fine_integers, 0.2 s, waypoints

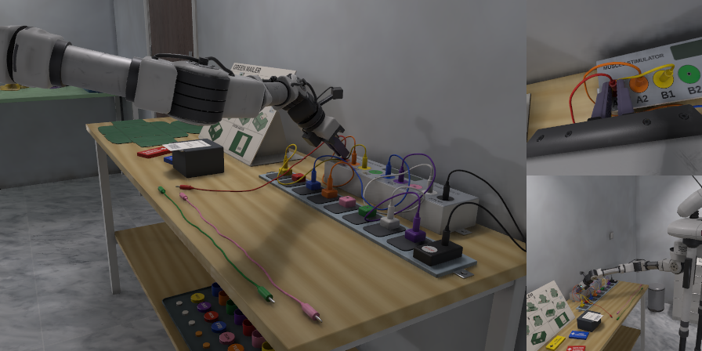R 963 285 83, 68 20 -70, 29 -96 0, 11. Base. Camera 536 -773 368, 20 93 -30, 98 -21 0
96276,28457,8340,-27711,-4079,-11559,1055,0,0,0

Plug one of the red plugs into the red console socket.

96308,28471,6221,-28010,-4138,-11055,20,15,-1,-1
